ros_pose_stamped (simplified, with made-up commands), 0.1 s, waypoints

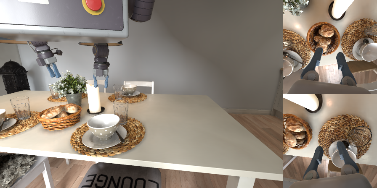R 299 -92 233, 17 6 -98, -23 -97 -10, 36. L 389 128 290, 15 -21 -97, -78 -62 1, 36. Base. Camera -438 -39 379, 90 -35 -27, -36 -93 -1
right_pose: {position: {x: 0.2985, y: -0.0924, z: 0.2329}, orientation: {x: -0.989, y: 0.117, z: -0.081, w: 0.042}}
right_gripper: {position: 0.0360}
left_pose: {position: {x: 0.3892, y: 0.1278, z: 0.2899}, orientation: {x: 0.893, y: -0.431, z: 0.113, w: 0.062}}
left_gripper: {position: 0.0360}
base: {forward: 0.0000, left: 0.0000, turn_left: 0.000}

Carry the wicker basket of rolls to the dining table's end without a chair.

right_pose: {position: {x: 0.3423, y: 0.0215, z: 0.1670}, orientation: {x: -0.963, y: 0.209, z: -0.148, w: 0.081}}
left_pose: {position: {x: 0.4360, y: 0.2219, z: 0.1855}, orientation: {x: 0.944, y: -0.276, z: 0.164, w: 0.069}}
base: {forward: 0.0005, left: 0.0003, turn_left: -0.001}
